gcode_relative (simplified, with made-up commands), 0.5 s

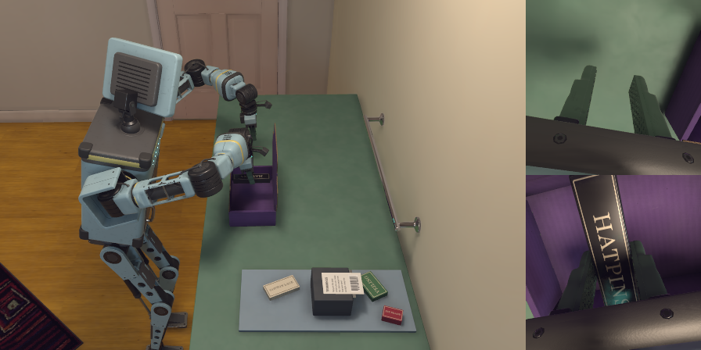R 483 24 122, 21 1 -98, 3 -100 0, 33. L 486 295 142, 12 -1 -99, 3 -100 2, 34. Base. Camera 543 -1541 1435, -1 77 -64, 100 0 -1

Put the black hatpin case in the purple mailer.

T1 G91 G1 X-0.5 Y71.0 Z-26.1 A-0.2 B0.3 C-0.6 S29.8
